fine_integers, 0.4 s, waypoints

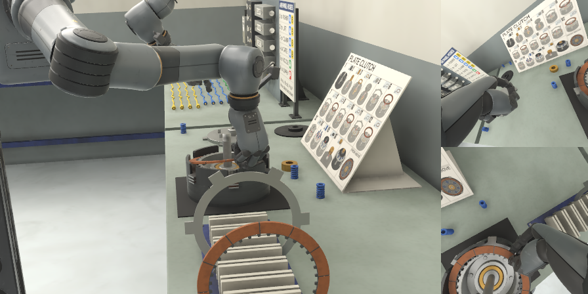R 461 -289 113, -8 68 -73, 16 -71 -68, 0, tips 17 40 122, 24 55 125, 6 53 126, -14 43 56. L 423 44 204, 0 0 -100, -97 -23 0, 0, tips 35 -78 95, 30 -110 121, 6 -40 65, -13 -38 59. Base. Camera 65 -1381 493, 29 91 -29, 95 -31 -4
46077,-28932,11274,-23790,-2269,216,0,1715,4037,12171,2420,5514,12511,560,5305,12589,-1358,4305,5624,42255,4365,20421,24596,-19512,-10,0,3548,-7755,9478,2951,-10985,12074,560,-4027,6461,-1304,-3771,5905,0,0,0

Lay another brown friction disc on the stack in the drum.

46098,-29194,11062,-24611,-2371,202,0,2217,7316,10281,2217,3079,11300,560,3297,11248,-1350,4313,5626,42299,4297,20402,24594,-19513,-23,0,3518,-7729,9506,2929,-10991,12071,560,-4029,6451,-1283,-3775,5895,3,0,-6
